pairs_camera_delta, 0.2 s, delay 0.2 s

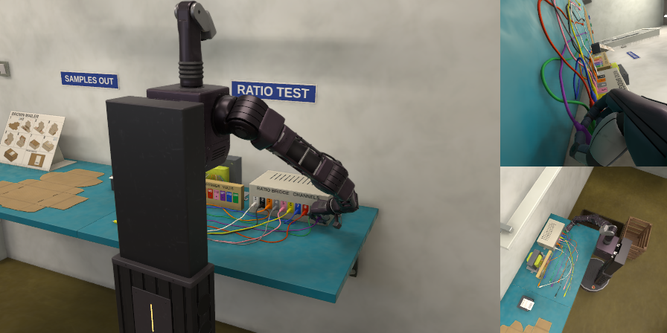R 252 203 1680, 6 61 79, -88 -33 33, 1, tips 16 28 90, 15 47 92, 6 38 53, -8 36 47, -18 35 42. Base. Camera 724, 0 -95 -30

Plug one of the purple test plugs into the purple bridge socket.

position x=-3 y=-4 z=+0 rotation rx=+0.0 ry=+0.0 rz=+0.1 grip=-1 thumb thumb_x=+0 thumb_y=+11 thumb_z=-5 index index_x=+2 index_y=-11 index_z=-7 middle middle_x=+0 middle_y=+0 middle_z=+0 ring ring_x=+0 ring_y=-1 ring_z=+0 little little_x=+0 little_y=-1 little_z=+0 | base forward=+0 left=+0 turn_left=+0.0
